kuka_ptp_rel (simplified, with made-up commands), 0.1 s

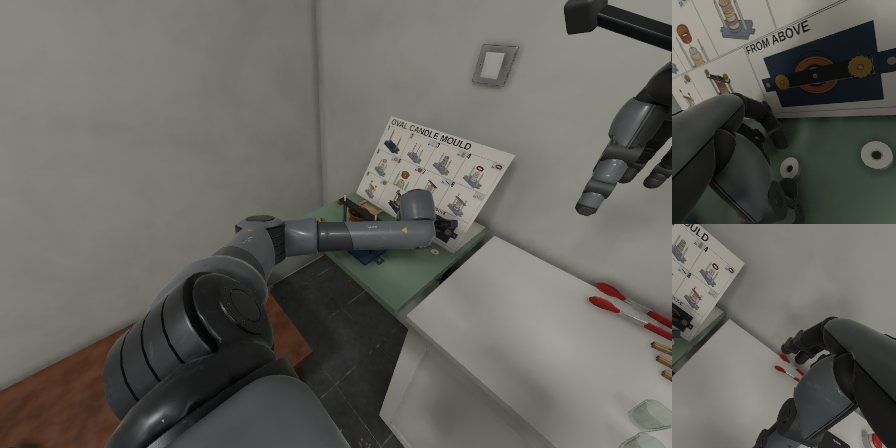R joints 113 42 -62 84 -99 98 -114, 501 69 393, 0 0 -100, 100 0 0, 96, tips 17 -13 122, 29 106 124, 6 107 125, -18 107 121. L joints 33 58 -41 94 29 -77 79, 644 373 8, 0 0 -100, -76 -65 0, 18, tips 17 -23 108, 26 -70 109, 6 -44 75, -13 -40 67. Torso joints 626. Camera 104 66 542, 49 60 -63, 77 -64 0

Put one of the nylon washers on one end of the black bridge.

L: PTP_REL {A1 -0.14, A2 -0.10, A3 -0.08, A4 -0.19, A5 -0.17, A6 0.27, A7 0.05}
L: GRIP(18.2)
